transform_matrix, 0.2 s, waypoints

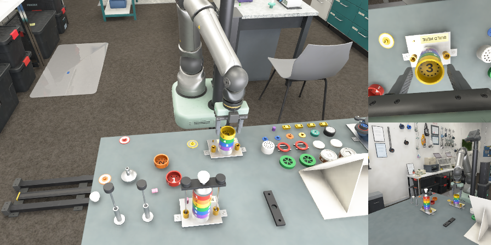R -43 444 117, 0 0 -100, -100 0 0, 68. Camera 188 1133 789, -7 -74 -66, -100 10 0
matrix: -0.004 -1.000 0.004 -0.043 -1.000 0.004 0.005 0.444 -0.005 -0.004 -1.000 0.117; gripper: 0.068

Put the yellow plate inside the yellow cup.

matrix: -0.004 -1.000 0.003 -0.038 -1.000 0.004 0.007 0.443 -0.007 -0.003 -1.000 0.140
